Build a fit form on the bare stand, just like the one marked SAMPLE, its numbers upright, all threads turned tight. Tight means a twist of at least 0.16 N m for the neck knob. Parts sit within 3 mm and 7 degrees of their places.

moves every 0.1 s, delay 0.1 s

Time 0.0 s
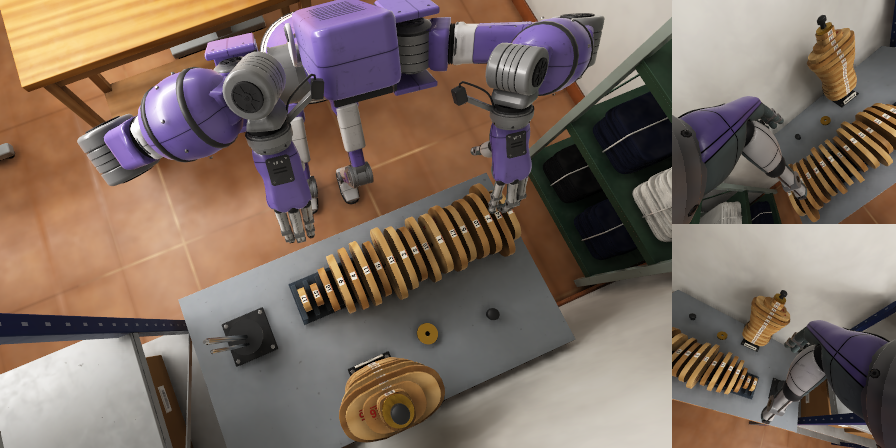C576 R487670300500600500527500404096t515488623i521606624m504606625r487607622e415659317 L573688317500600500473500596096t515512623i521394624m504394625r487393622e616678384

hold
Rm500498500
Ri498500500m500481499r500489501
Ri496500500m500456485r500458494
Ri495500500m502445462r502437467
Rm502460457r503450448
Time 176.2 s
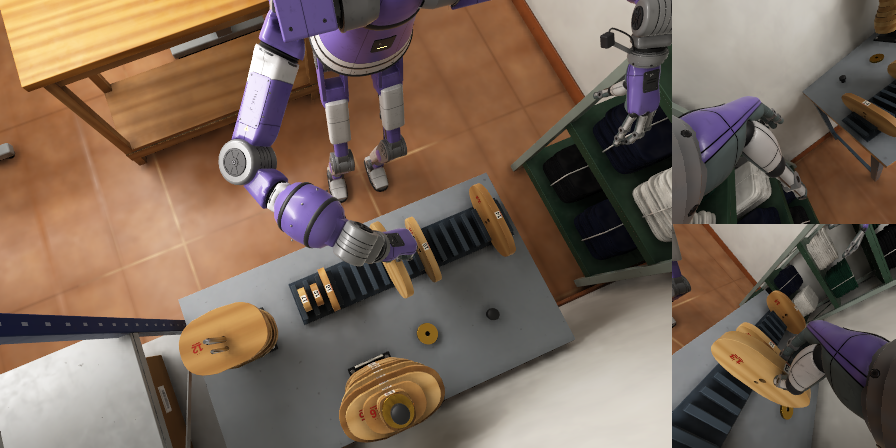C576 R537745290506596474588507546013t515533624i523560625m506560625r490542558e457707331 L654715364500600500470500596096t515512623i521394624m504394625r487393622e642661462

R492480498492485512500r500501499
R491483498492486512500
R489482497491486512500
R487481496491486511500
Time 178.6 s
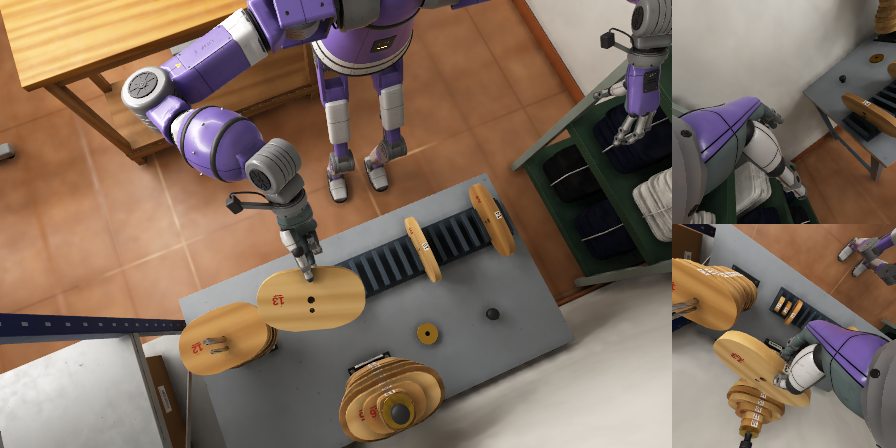C576 R489695271537525410497597525013t515533624i523560625m506560625r490543556e418675350 L654715364500600500470500596096t515512623i521394624m504394625r487393622e642661462

R450480482486487497500
R448485480488488497500
R445490478489490497500
R445495477490491497500
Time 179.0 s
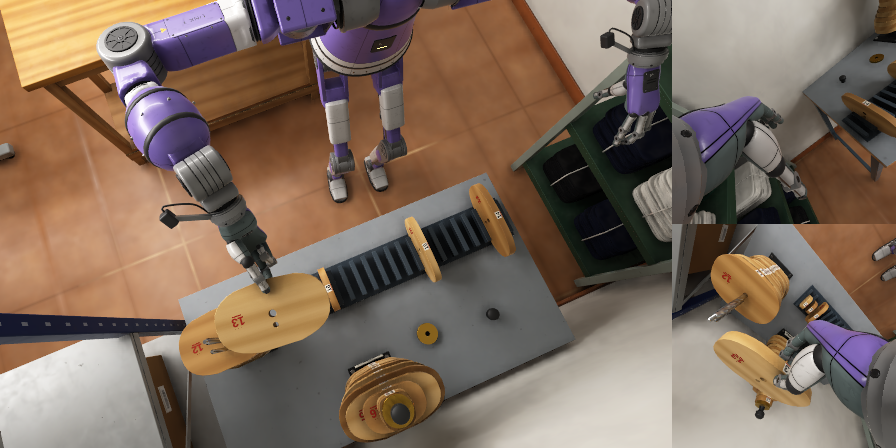C576 R470686264554507416498600507013t515533624i523560625m506560625r490543556e410667366 L654715364500600500470500596096t515512623i521394624m504394625r487393622e642661462

R446502478492494498500t501524490
R451506480495496499500
R461508484
R473506488499499500500
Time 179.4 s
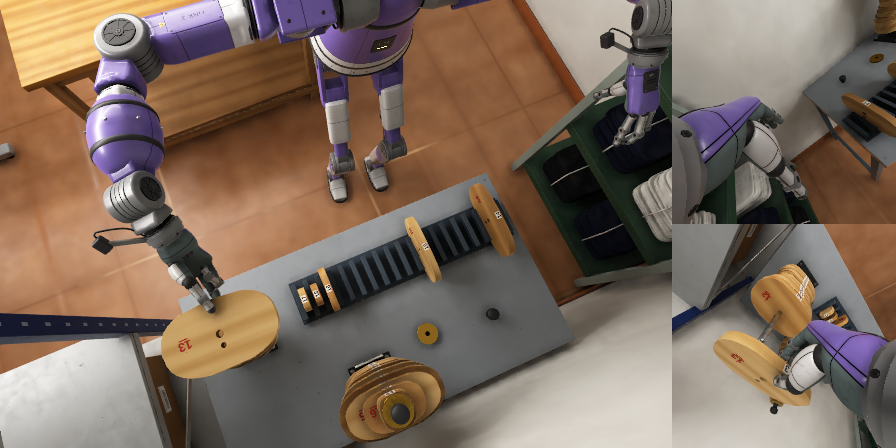C576 R448685255562496421502600497013t515533624i523560625m506560625r490543556e409667367 L654715364500600500470500596096t515512623i521394624m504394625r487393622e642661462

R486503494
R496501498499500500500
hold
hold
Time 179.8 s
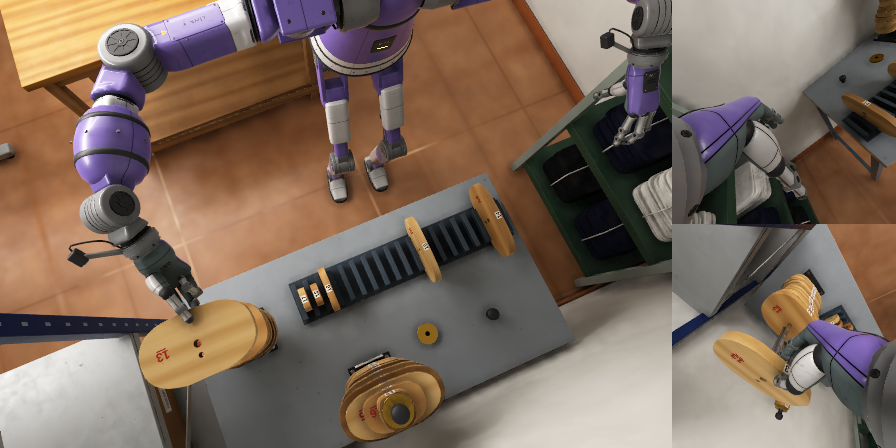C576 R440687251563496422502600496013t515533624i523560625m506560625r490543556e410668365 L654715364500600500470500596096t515512623i521394624m504394625r487393622e642661462

R501503501500501500500
R501508501501502500500
R501513501
R500515501
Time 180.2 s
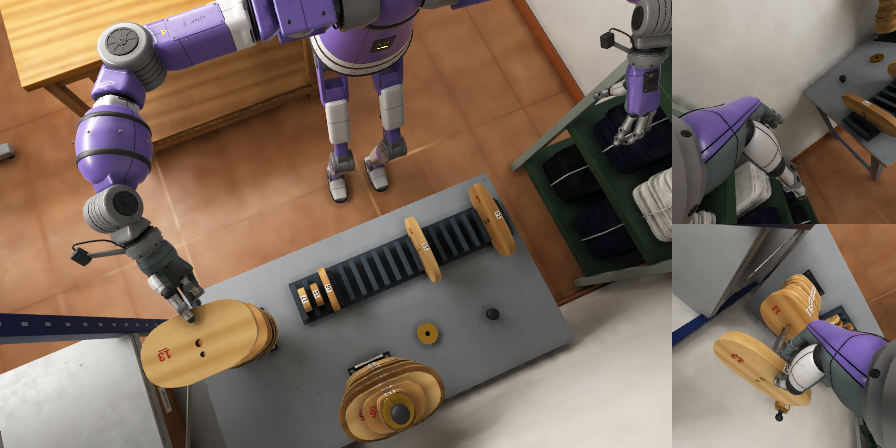C576 R441689251562496421502600496013t515533624i523560625m506560625r490543556e410668365 L654715364500600500470500596096t515512623i521394624m504394625r487393622e642661462

R500516500
R500517500
R500516500
R500517500t500518494i499490497m500492497
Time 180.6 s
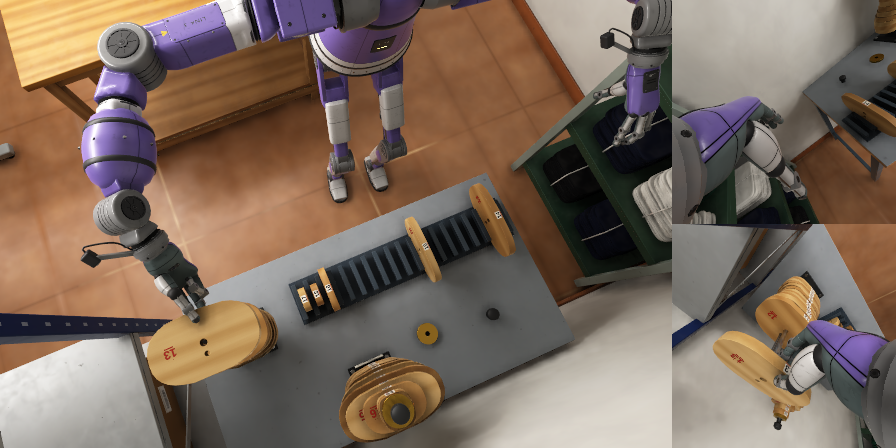C576 R441696252561496421502600497013t515533624i523560625m506560625r490543556e410669365 L654715364500600500470500596096t515512623i521394624m504394625r487393622e642661462

R500514500t500506498i500497499m500497499
R500510500t500499500i500501500m500501500
R500506500t500499500m500501500
Rt500499500i500502500m500502500
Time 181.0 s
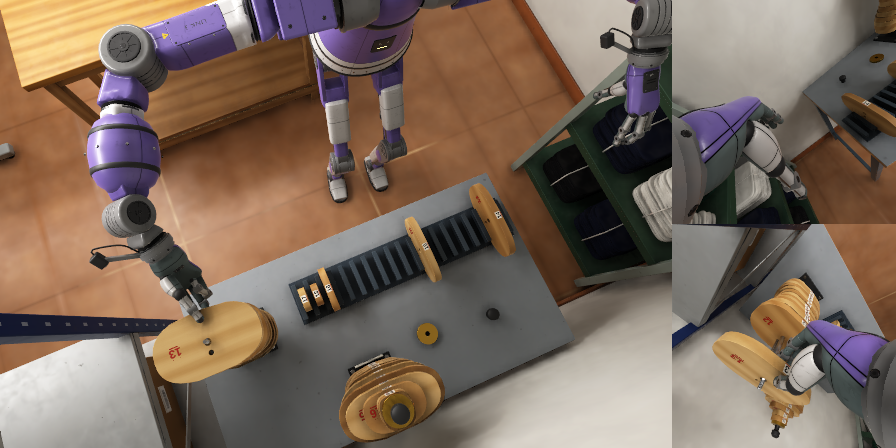C576 R441701252561496421502600496015t515531624i523561625m506561625r490543556e410669365 L654715364500600500470500596096t515512623i521394624m504394625r487393622e642661462

R500500500t500498500i500502500m500502500
Rt500495500i500505500m500506500r500499501
Rt500491500i500510500m500511500r500499505
Ri500510499m500511500r500497506
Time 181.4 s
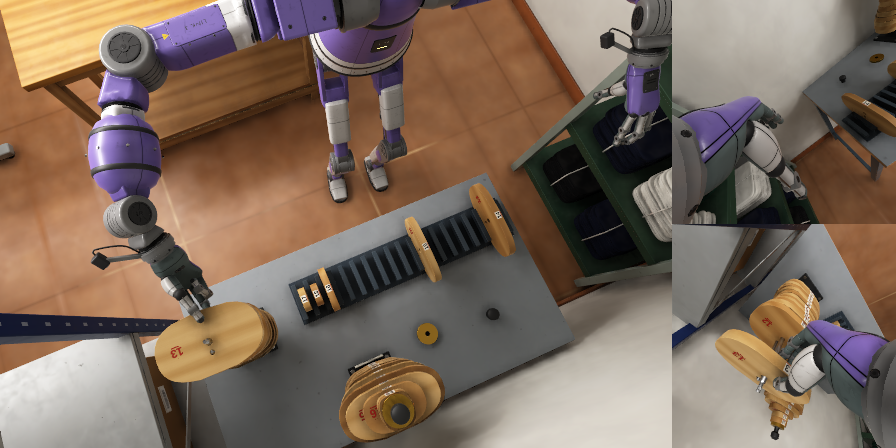C576 R441702252561496421502600496022t514529624i523565626m506565625r490543556e410669365 L654715364500600500470500596096t515512623i521394624m504394625r487393622e642661462

R500505500500500501500i500508499m500505500r500498507
R500515500m501500500r500499505
R501523500501500500500i501500500
R500526500502500500500i500497500m500497500
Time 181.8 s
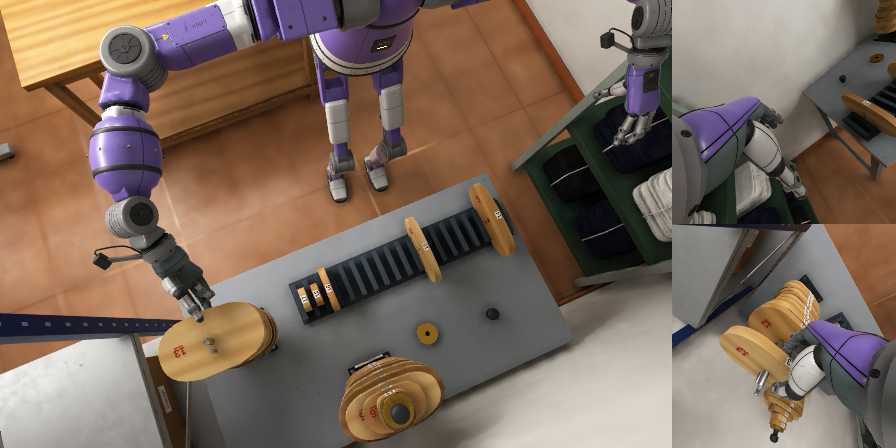C576 R441705252561497421501600496040t514521624i523577625m506575625r490540564e410670365 L654715364500600500470500596096t515512623i521394624m504394625r487393622e642661462

R500524501i500496500r500500501
R499518502501500501500
R498512505i500497500
R497509508502500501500
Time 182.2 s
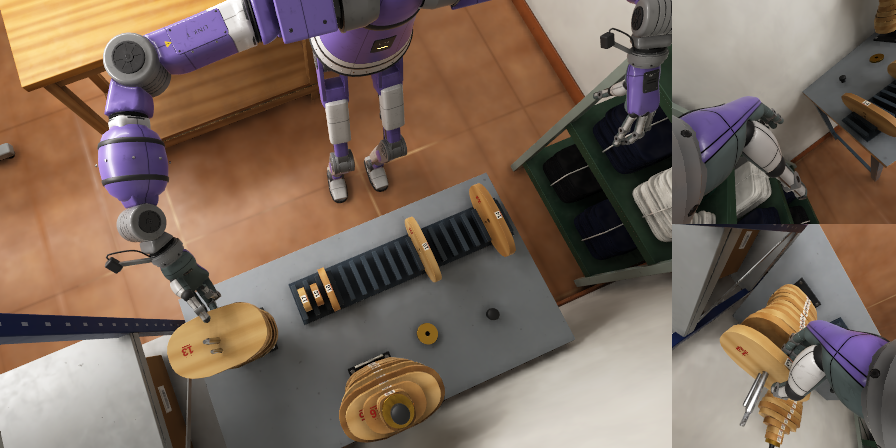C576 R441714252561498421501600498037t514521624i524574625m506571625r490540566e411672363 L654715364500600500470500596096t515512623i521394624m504394625r487393622e642661462

R496508510
R495508510m500505500
R496508511i500501500m500506500
R496507511m501508501
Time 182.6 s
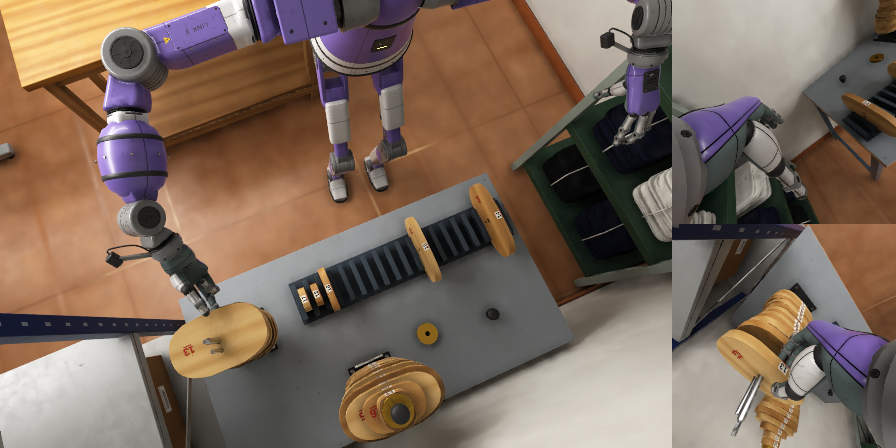C576 R439716255561500421500600500034t514521624i524572625m506568624r490540566e410670366 L654715364500600500470500596096t515512623i521394624m504394625r487393622e642661462

R496503513501501499500m500503501
R494499520502501499500m500499500e494490516
R503501527504503498500t501505500i500501500m500495500e494487521
R520508531508506497500m500495500e496483518
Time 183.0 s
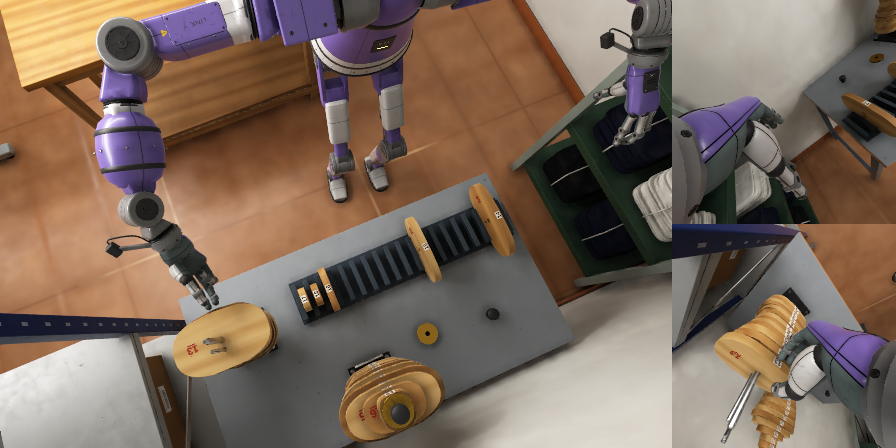C576 R437718261561501420500600501038t514521624i524573625m506574625r490540566e408667370 L654715364500600500470500596096t515512623i521394624m504394625r487393622e642661462

R536517529511508496500m500495500
R545520524512509495500i500498500m500499500
R547516519512509495500t501510498i499493500m500496499r500500498
R545515517512508495500t500501500i500496500m500499500r500500501
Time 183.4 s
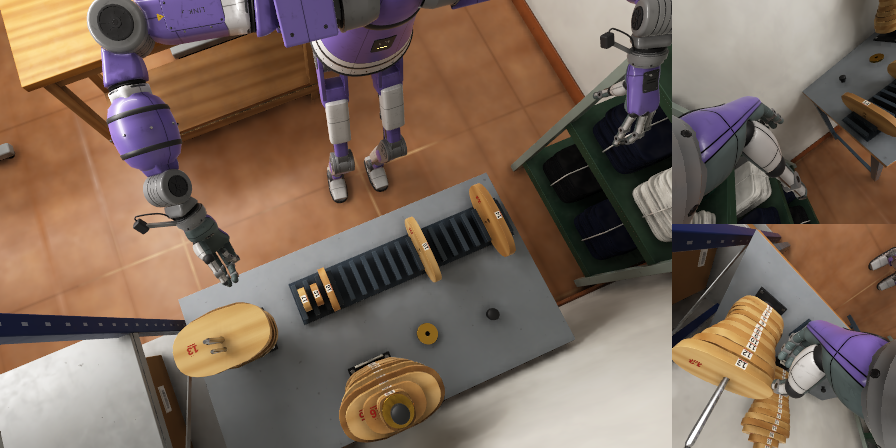C576 R448724273552509415506599514030t515526624i524574625m506568625r490540566e408660374 L654715364500600500470500596096t515512623i521394624m504394625r487393622e642661462

R542513515511508495500i500496500r500500501
R544513515512508495500t499495501r500500501
R546511515512509495500
R550509515513510494500
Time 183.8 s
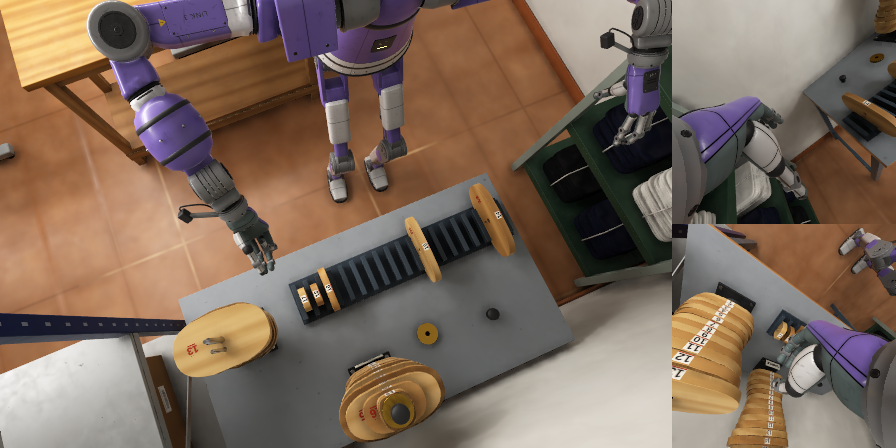C576 R466730280544520412515595529025t515527624i524568625m506567625r490540566e410659368 L655715364500600500470500596096t515512623i521394624m504394625r487393622e642661462

R552508515513511494500
R552507515514511494500
R554505516514511494500e520560476
R554505516514511494500e528557472
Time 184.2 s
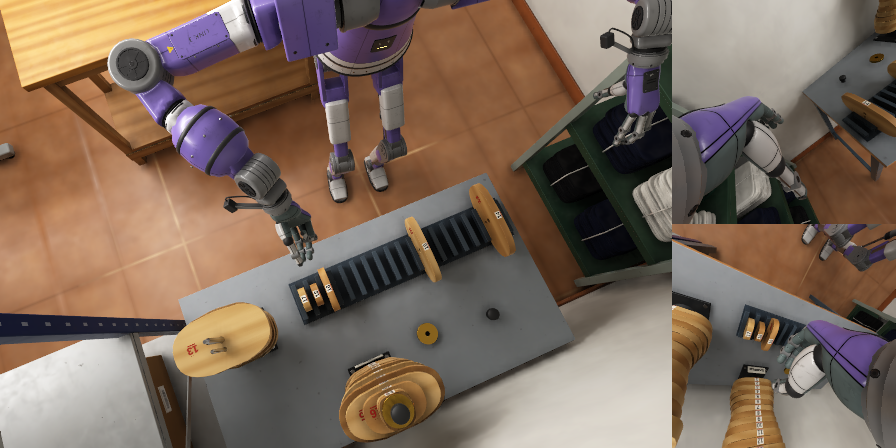C576 R487734286532534412528586543026t515526624i524567625m506567625r490540566e412679363 L654715364500600500470500596096t515512623i521394624m504394625r487393622e642661462

R554505515514511494500e536554470
R554506515515511494500e542549469
R556505515515511494500
R554505515515511495500
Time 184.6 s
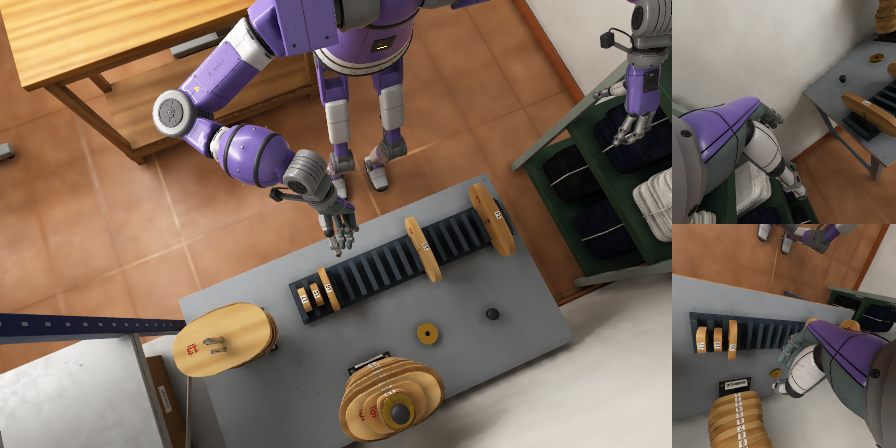C576 R506736292523547415540575552026t515526624i524567625m506567625r490540566e426701351 L654715364500600500470500596096t515512623i521394624m504394625r487393622e642661462

R554505515515511494500
R554505515514511494500
R555506515514511494500
R554505515514510494500
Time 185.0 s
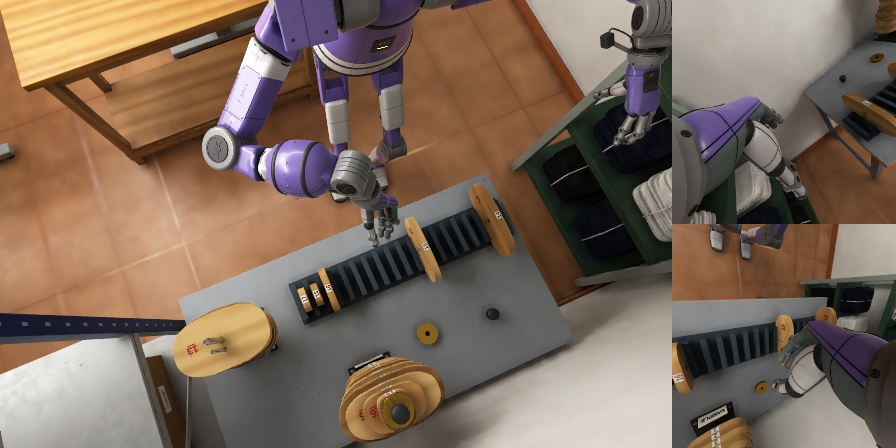C576 R531739300514565425556557560026t515526624i524567625m506567625r490540566e448715341 L654715364500600500470500596096t515512623i521394624m504394625r487393622e642661462

R554505515514510493500
R554505514514511493500
R553506514514511494500e548508497
R554506515514510494500
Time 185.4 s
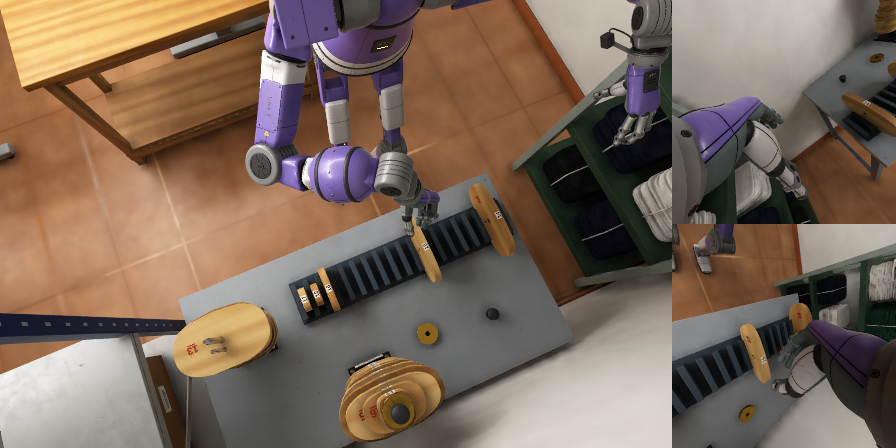C576 R553742307509578438569540560026t515526624i524567625m506567625r490540566e470722337 L654715364500600500470500596096t515512623i521394624m504394625r487393622e642661462

R553505514513510494500
R553506515513510494500e541499500
R553506514513509494500e534489493
R553507513513509494500e534489495
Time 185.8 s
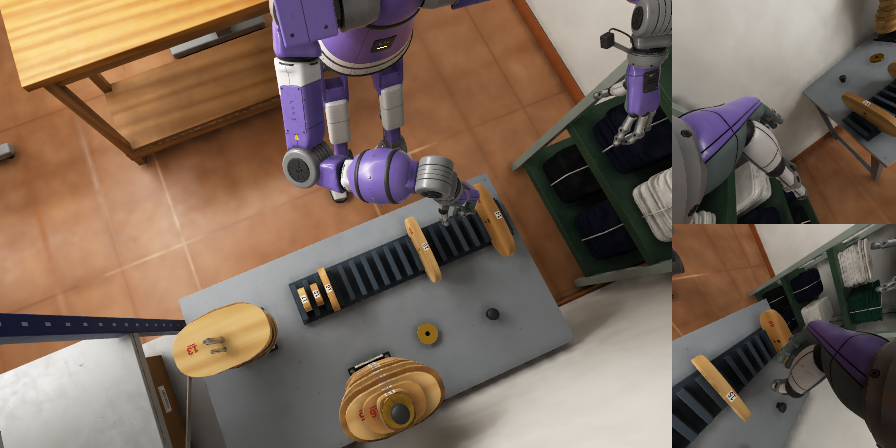C576 R575745314507588453580523555026t515526624i524567625m506567625r490540566e489723338 L654715364500600500470500596096t515512623i521394624m504394625r487393622e642661462

R552508513512509494500e537495504
R552510513512509494500
R548512512511509494500e534495508
R537516508508507496500e522492502
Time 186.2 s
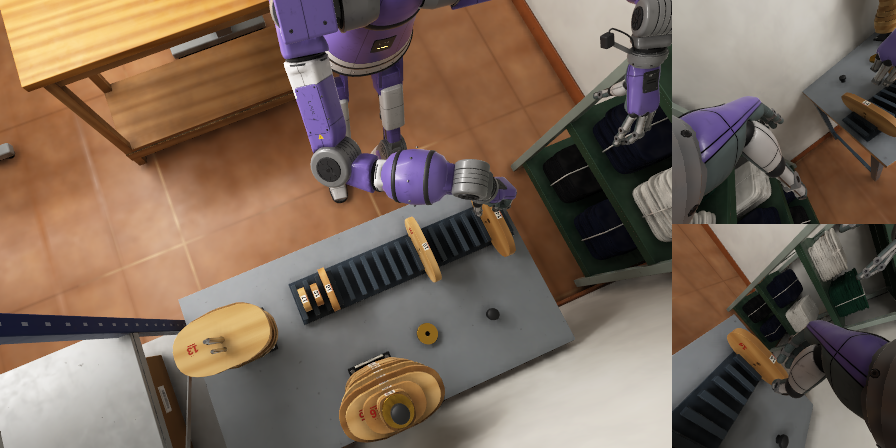C576 R597748320508595469588508546026t515526624i524567625m506567625r490540566e505720339 L654715364500600500470500596096t515512623i521394624m504394625r487393622e642661462

R522517502504504497500e510492497
R509513499e503495497
R502505499
hold
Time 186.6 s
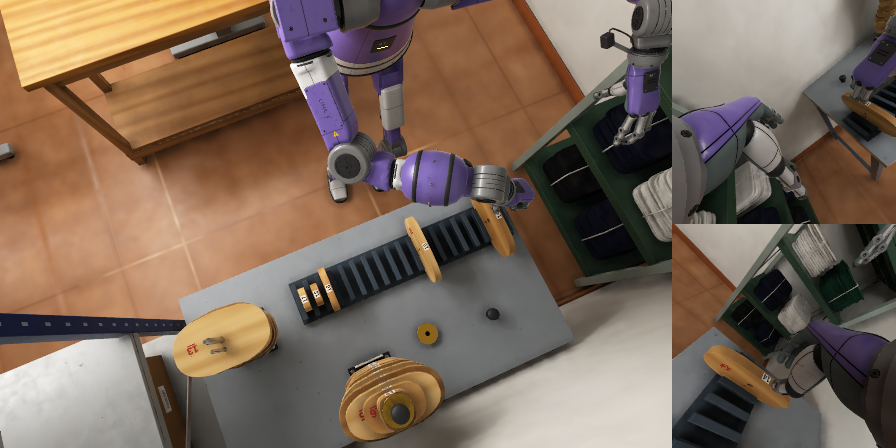C576 R608754323510597476591501540026t515526624i524567625m506567625r490540566e511717339 L654715364500600500470500596096t515512623i521394624m504394625r487393622e642661462

hold
hold
hold
R500508500e499498498
R501516500e498497496
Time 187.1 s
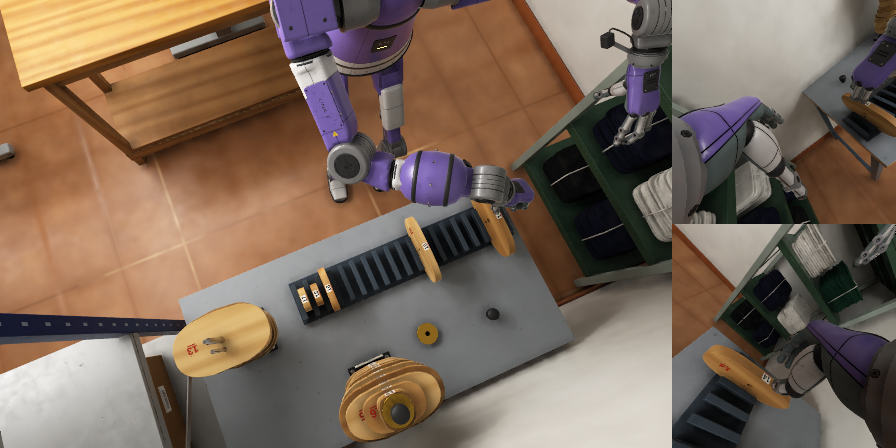C576 R608754323510597476591500541026t515526624i524567625m506567625r490540566e511717339 L654715364500600500470500596096t515512623i521394624m504394625r487393622e642661462

R501521498e498496495
R501520498t500503500i500498500m500498500e499496496
R501519497t500505500i500496500m500495500e500495496
R501518498t500505500e501495497
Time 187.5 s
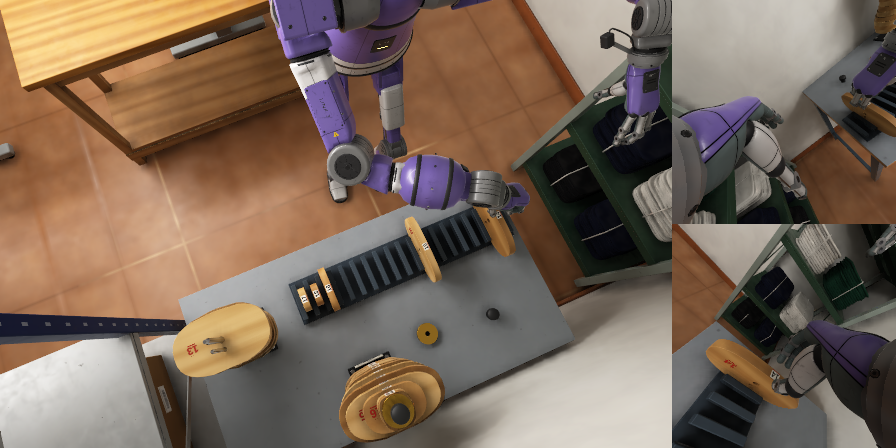C576 R608762323510597476591500541026t515527624i524567625m506567625r490540566e511715337 L654715364500600500470500596096t515512623i521394624m504394625r487393622e642661462

R500517498t500504500i500496500m500495500e502496498
R501514498t500504500i500496500m500495500e502497499
R501511498t500502500i500496500m500501500e502498500
R500508498t500501500i500501500m500499500e502498499
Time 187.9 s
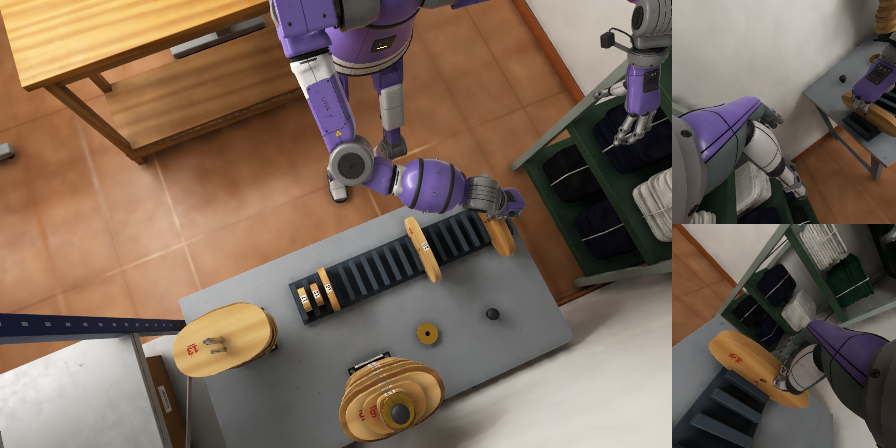C576 R609769322511596476591500541016t515531625i524562625m506562626r490540566e511713336 L654715364500600500470500596096t515512623i521394624m504394625r487393622e642661462

Rt501511497i499497499m500495498r500500499
Rt502520493i499492497m499490496r500500497
Rt503525490i498488496m499487494
R500499500r500500497
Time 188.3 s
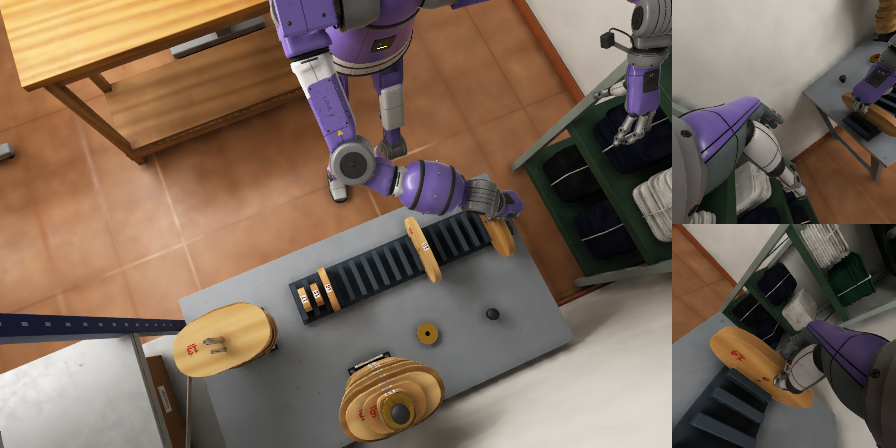C576 R609771321510597476591500541014t515533624i523562625m506561625r490540565e512713336 L654715364500600500470500596096t515512623i521394624m504394625r487393622e642661462

R500491501i498488496m500487494r500500497
R500481500e498497497
R497467498498496504500m499487494r500500497
R493458497496491508500
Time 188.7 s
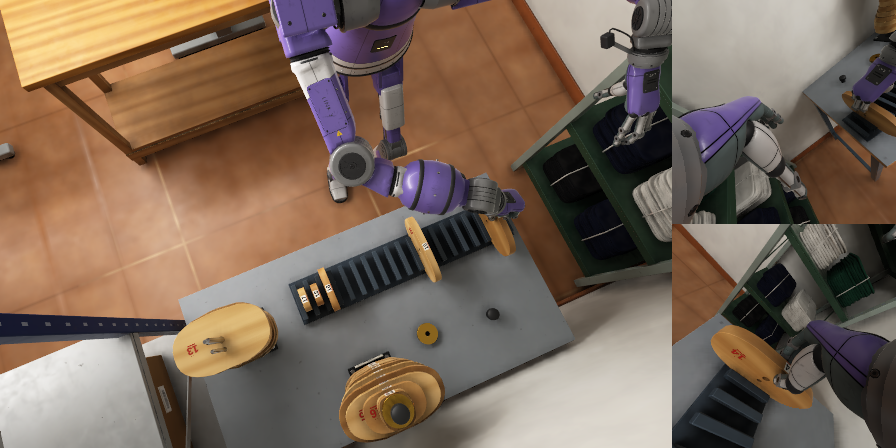C576 R609767321510597476591500541013t516534624i523561625m507561625r490540561e511712335 L655715364500600500470500596096t515512623i521394624m504394625r487393622e642661462

R487458495495488511500t502523491r500501497
R481466493494487512500
R478474491493486513500
R477479491492486512500r500501498
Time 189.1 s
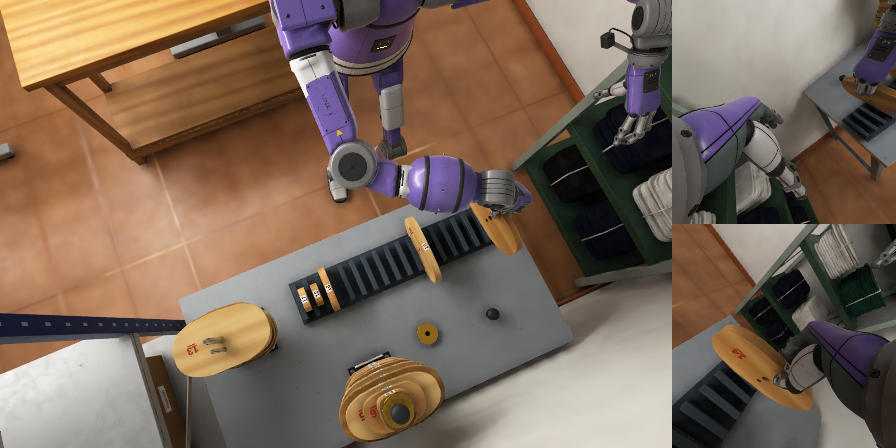C576 R603752319502595470583515553013t516534624i523562625m506561625r490541558e512702330 L655715364500600500470500596096t515512623i521394624m504394625r487393622e642661462

R475480491491487511500
R473480491491487511500
R470479489490486511500
R469480489490486511500
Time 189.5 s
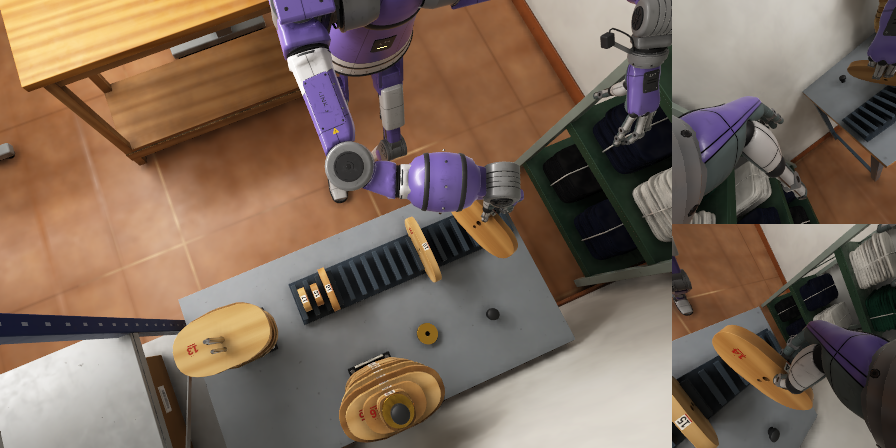C576 R593743315494590457568535565013t516534624i523562625m506561625r490542556e509694325 L654715364500600500470500596096t515512623i521394624m504394625r487393622e642661462

R467482488490487510500
R467483488489487509500
R465482487489486508500t501523491r500501500
R465482488489486508500
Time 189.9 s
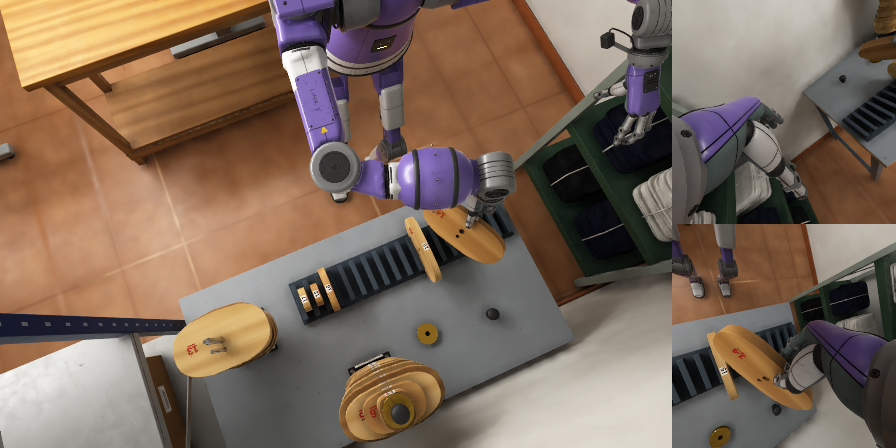C576 R581736310492583445551551569013t516534624i523562625m506561625r490542556e502687321 L655715364500600500470500596096t515512623i521394624m504394625r487393622e642661462

R464482487488487507500
R462482487487487507500
R462482486487487506500
R461482486487487506500
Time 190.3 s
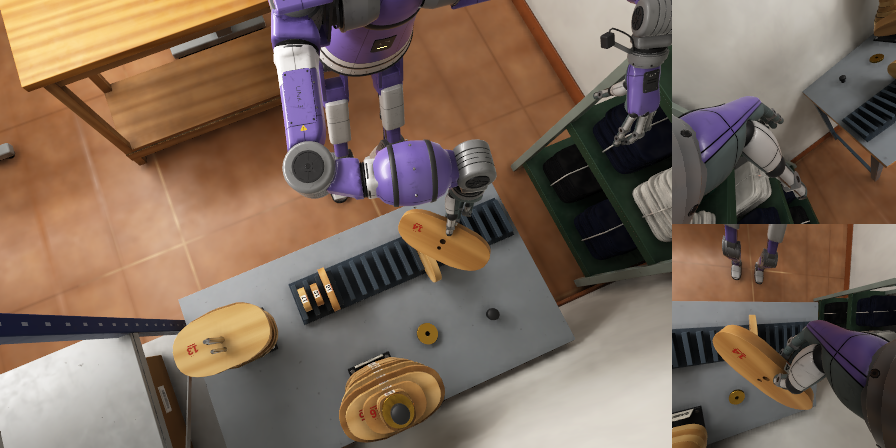C576 R565727303498569428529569566013t516534624i523562625m506561625r490543556e490681317 L655715364500600500470500596096t515512623i521394624m504394625r487393622e642661462

R459480485486487505500
R458480485487487504500e455484503
R455479483486486503500e449484507
R453478482486486503500e446486512
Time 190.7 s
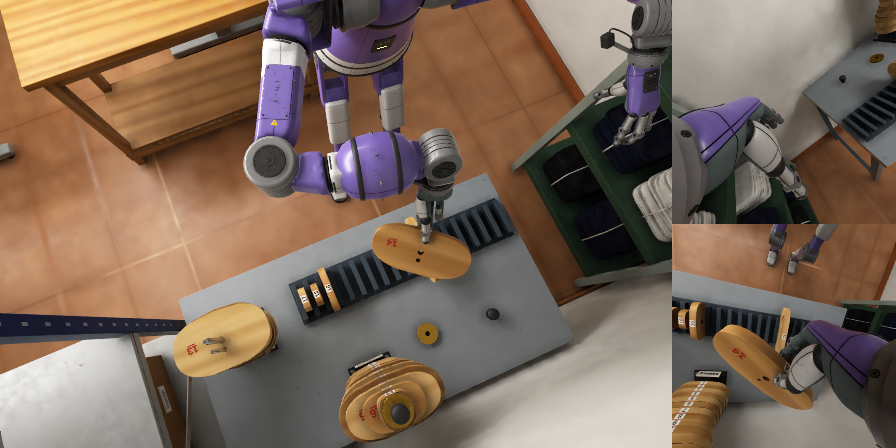C576 R549719296509555417512582555013t516534624i523562625m506561625r490543556e473676317 L655715364500600500470500596096t515512623i521394624m504394625r487393622e642661462

R452478482486487502500e443490518
R451476481486488501500e440491525
R452477481487488501500t500523491e442493530
R451476481487488501500e443494536
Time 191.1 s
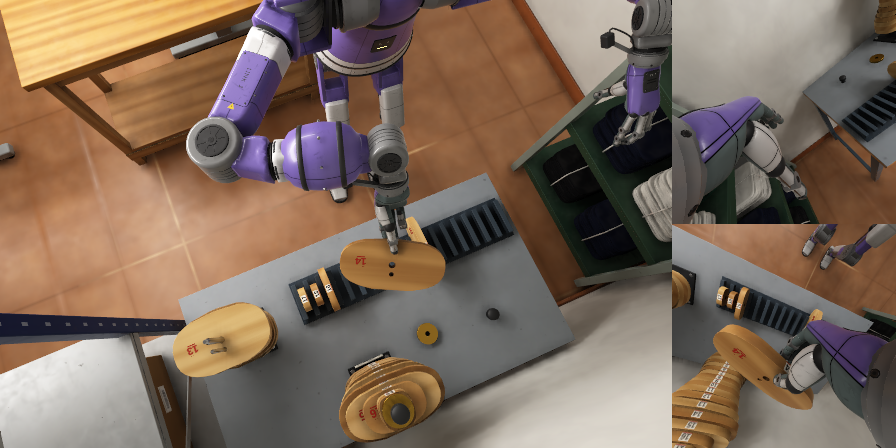C576 R530709288524538411501592539013t516534624i523562625m506561625r490543556e449671324 L654715364500600500470500596096t515512623i521394624m504394625r487393622e642661462

R450476481488489500500e447496541
R451476481489490499500e452497544
R450476479490490499500e457497546
R452477480490491499500e467497543
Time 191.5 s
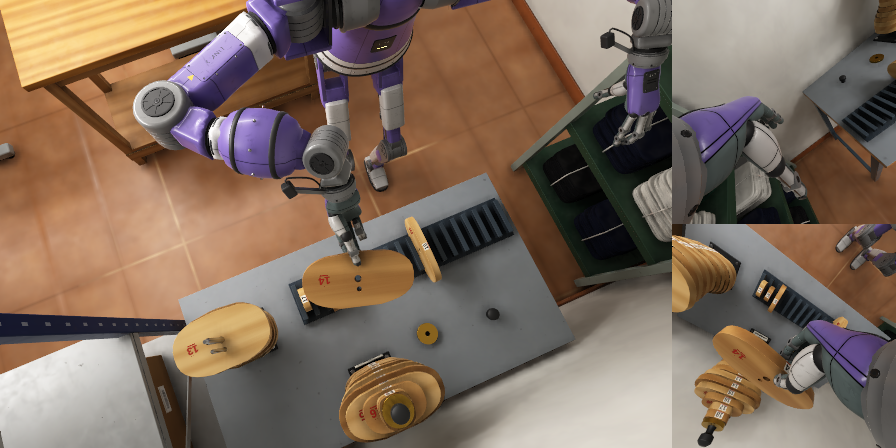C576 R510699279539522411497597523013t515534624i523562625m506561625r490543556e427669340 L654715364500600500470500596096t515512623i521394624m504394625r487393622e642661462

R452476480490492498500
R452479481492492498500
R449482479493493498500
R449485479493493498500
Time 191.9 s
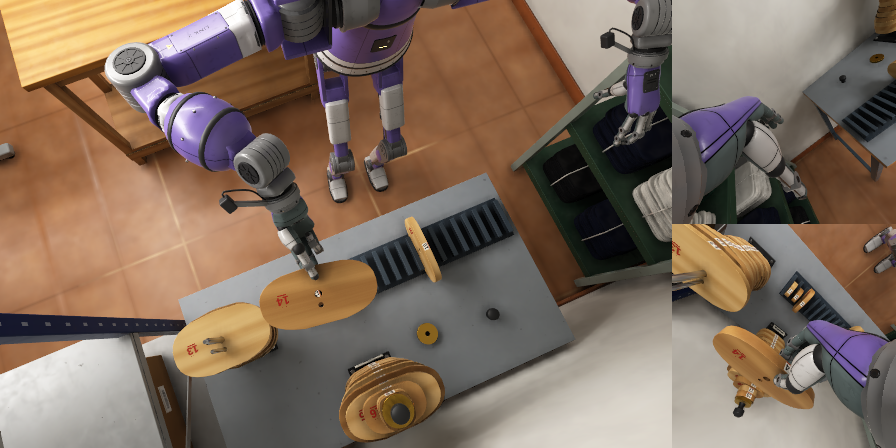C576 R490689271551510414497599510013t515534624i523562625m506561625r490543556e414668357 L655715364500600500470500596096t515512623i521394624m504394625r487393622e642661462

R448489478493494498500
R447492478493494499500
R447497478494495499500
R446501478495496499500
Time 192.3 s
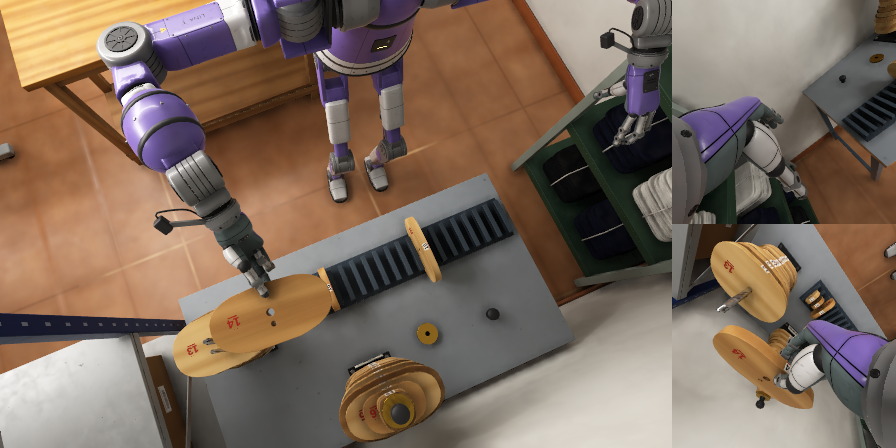C576 R470684262558501419500600502013t515534624i523562625m506561625r490543556e410668366 L654715364500600500470500596096t515512623i521394624m504394625r487393622e642661462

R450505478496497499500
R454508480497497500500
R462508484
R473507489499500500500
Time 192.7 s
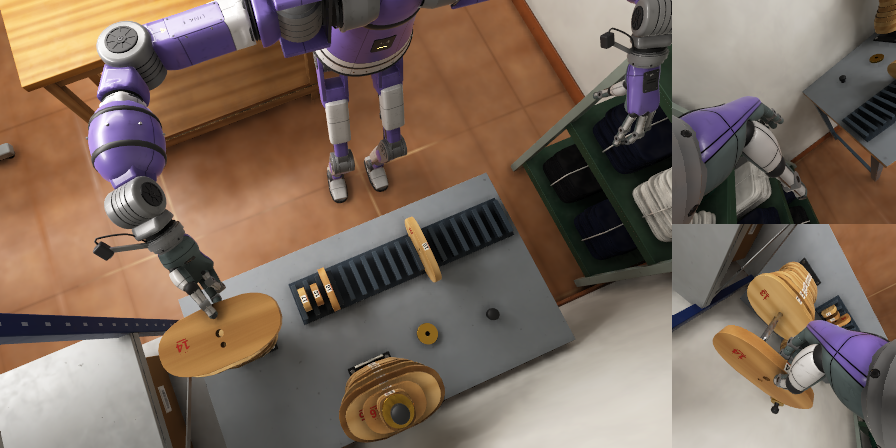C576 R449685252562496422502600496013t515534624i523562625m506561625r490543556e410668365 L654715364500600500470500596096t515512623i521394624m504394625r487393622e642661462

R487504494
R496501498
hold
hold
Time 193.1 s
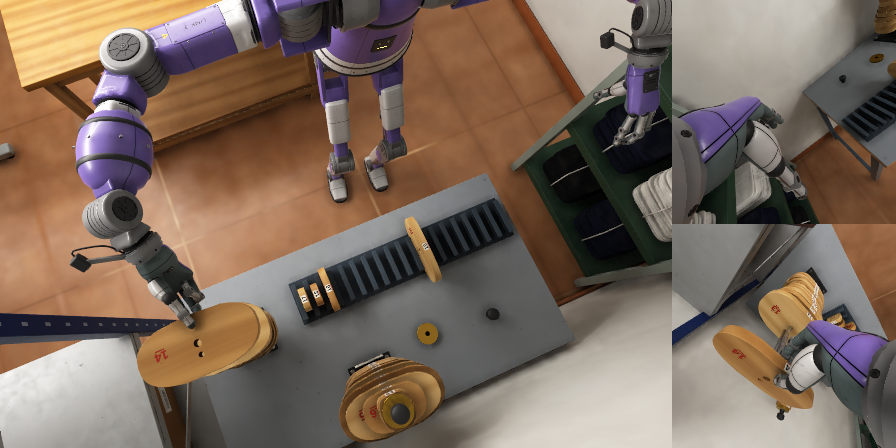C576 R441687249563495422502600496013t515534624i523562625m506561625r490543556e411669363 L654715364500600500470500596096t515512623i521394624m504394625r487393622e642661462

R500503501501501502500
R500507501502501503500t499523491i499487495m500488495
R501512501
R501515500501500501500
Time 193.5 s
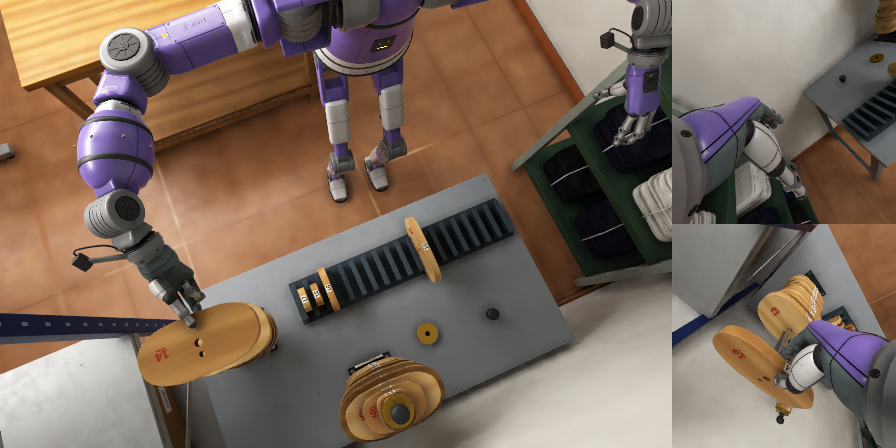C576 R441689249562498422499600497013t515534624i524561625m506561625r490543556e411669363 L654715364500600500470500596096t515512623i521394624m504394625r487393622e642661462

R500517500
R500516500t501523491i497489497
R500517500
R500516501t501518493i498492497m499490496
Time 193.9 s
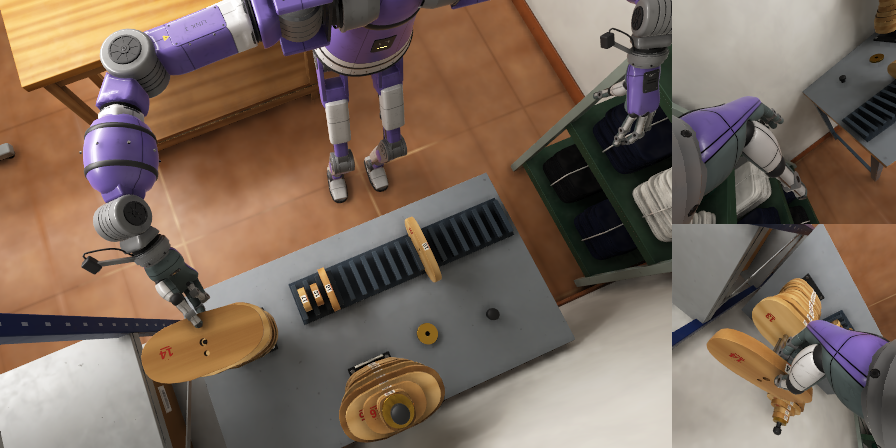C576 R442696249562500422498600498013t514533624i524560625m507561625r490543556e411669363 L654715364500600500470500596096t515512623i521394624m504394625r487393622e642661462

R500514500t500506499i500497499m500497499
R500510500t500499500i501500499m500501500
R500506500t500499500i501501500m500501500
Rt500499500i501502500m500502500
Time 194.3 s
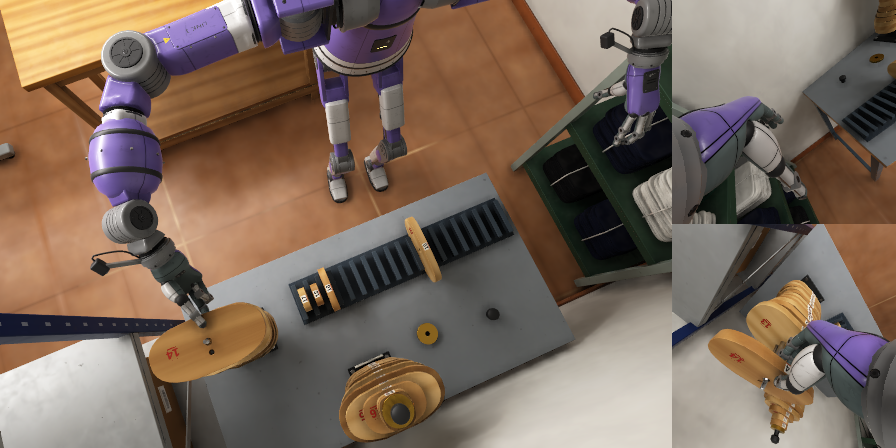C576 R442701249562499421498600498015t514532625i524561625m507562625r490543556e411670362 L654715364500600500470500596096t515512623i521394624m504394625r487393622e642661462

Rt500499500i500502500m500502500
Rt500494500i500506500m500506500r500499501
Rt501490500i500511500m499510500r500499505
Rt501492500i499512500m499510499r500497506
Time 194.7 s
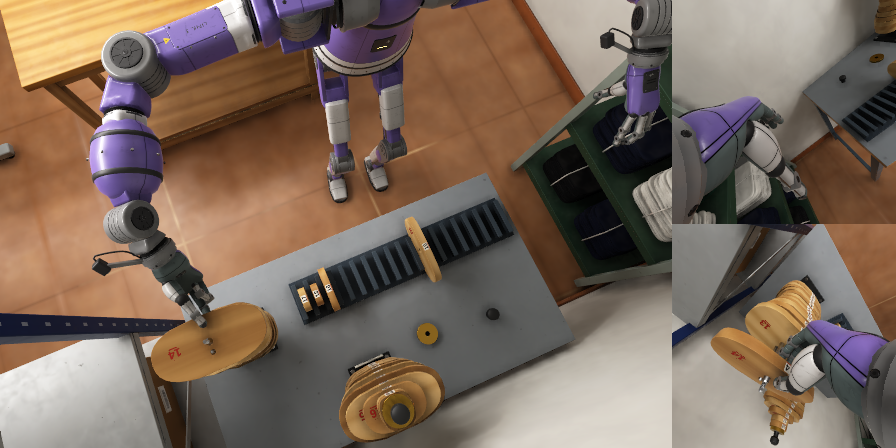C576 R442702249562499422498600498022t514529625i525565625m507566626r490543556e411670363 L654715364500600500470500596096t515512623i521394624m504394625r487393622e642661462

R500506500i499510500m499507499r500498507
R500515500i499505500m499503499r500499505
R500520500501500500500i500498500m499500500
R499518501i500495500m500498500r500500502
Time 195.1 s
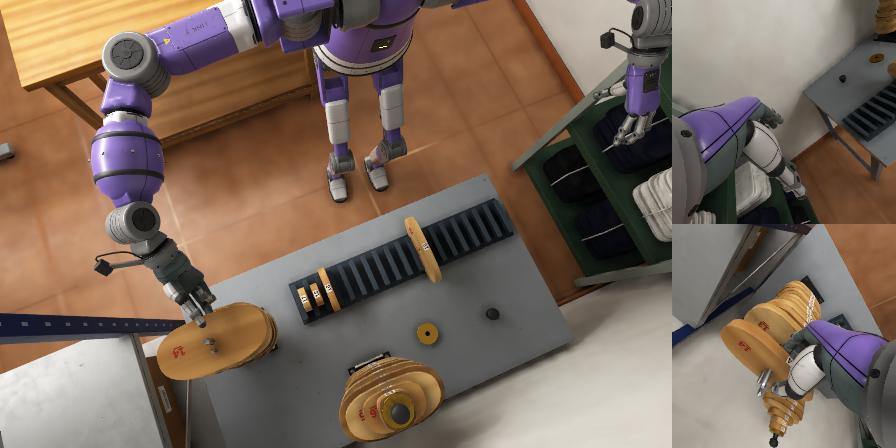C576 R442705249562499422498600498042t515522625i524579625m506577625r490540564e411671362 L654715364500600500470500596096t515512623i521394624m504394625r487393622e642661462

R498514504m500496500
R497510508501500499500i500496500
R496510510i500499500m501501500
R496508511i500499500
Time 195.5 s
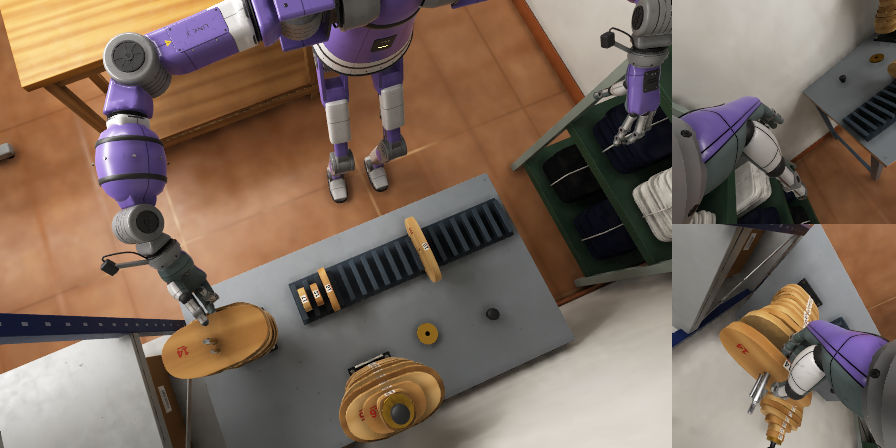C576 R441710251562500421499600499036t515521625i524574625m506569624r490540566e411671363 L655715364500600500470500596096t515512623i521394624m504394625r487393622e642661462

R495508512m501505502
R495508512i500499500m500506502
R495505515502501499500m500506502
R495499522503502498500t500501500i500499500m500499500
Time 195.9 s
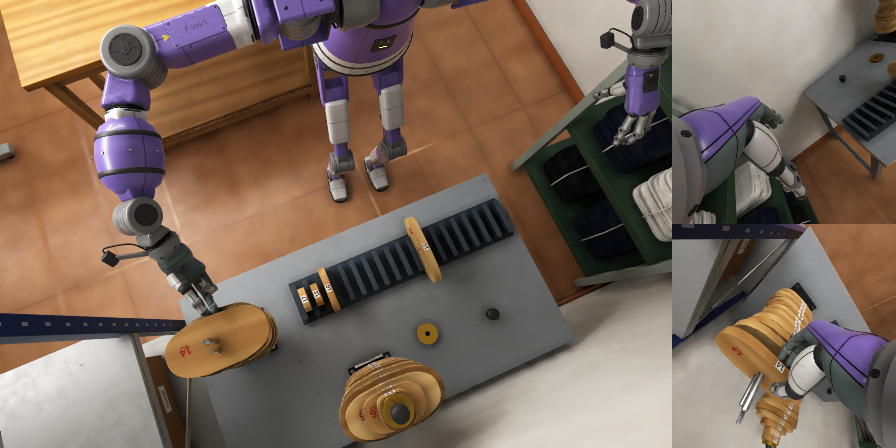C576 R439713256562500421499600500037t515521625i524574625m507573626r490540566e410670366 L654715364500600500470500596096t515512623i521394624m504394625r487393622e642661462

R503502528506505497500t500502500m500498499
R518511531511508496500t501509498i500497499m500495498r500500499
R532519528514510494500t500503500i500498500m500497500r500501500
R539522524515511493500t500502500i500496500m500496500r500500501
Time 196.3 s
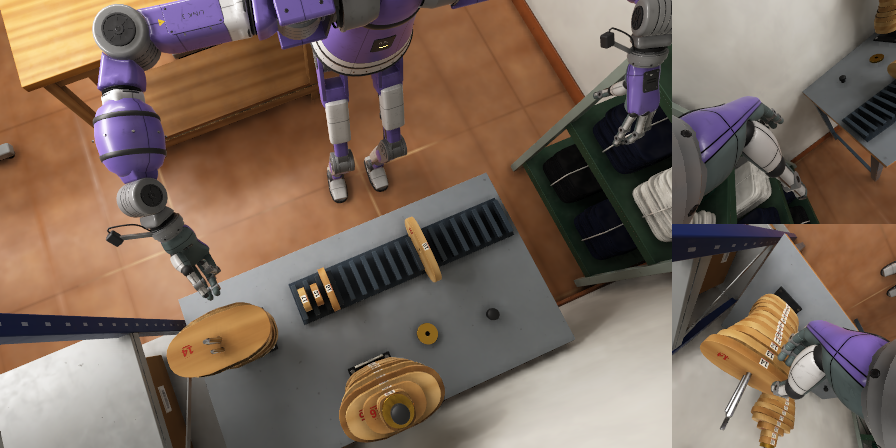C576 R440715266556505418503600508033t515524624i524572625m506571625r490540566e407666375 L654715364500600500470500596096t515512623i521394624m504394625r487393622e642661462

R541521520516511493500r500500501
R542519518516511494500t500505499m500497499r500500499
R542518516516512494500t501516496i499494499m500493498r500500497
R542517514515512493500t500502500i500499500m500499500r500500499
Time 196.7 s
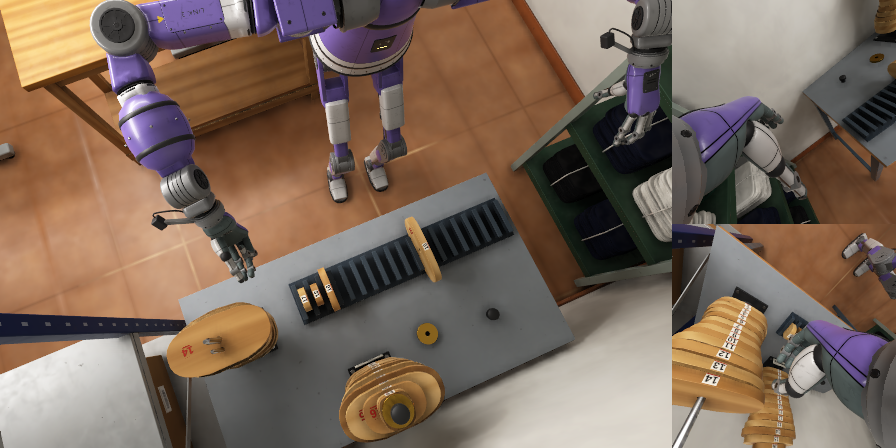C576 R456724275544520412515595529026t515527624i524568625m506567625r490540566e407665374 L654715364500600500470500596096t515512623i521394624m504394625r487393622e642661462

R542515513516512493500t500494501m500502501r500500501
R542514513516512494500
R542512511516512494500
R543510510515512493500
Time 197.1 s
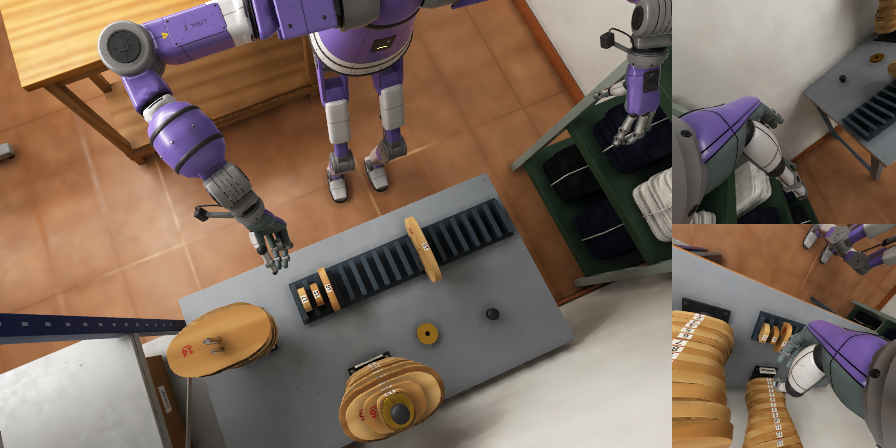C576 R473732281531536412529585545024t515528624i524567625m507567625r490540566e410670366 L654715364500600500470500596096t515512623i521394624m504394625r487393622e642661462

R544509510516512493500e515517470
R544509510516512493500e518517469
R543507509515512494500
R543509509516512494500
